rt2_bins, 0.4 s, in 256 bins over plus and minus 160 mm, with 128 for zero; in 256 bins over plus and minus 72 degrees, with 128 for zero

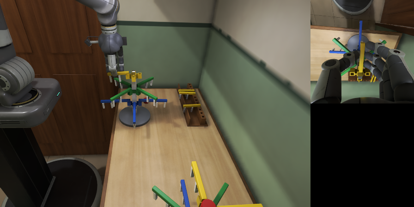R 440 105 285, 3 7 -100, -5 100 7, 13, tips 0 -20 176, 30 17 178, 0 17 178, -30 16 177. Base. Camera 564 -698 675, 7 81 -58, 100 -6 4

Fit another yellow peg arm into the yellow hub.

0 128 128 137 128 128 128 226 128 127 128 128 130 128 128 130 128 128 130 128 128 128 128
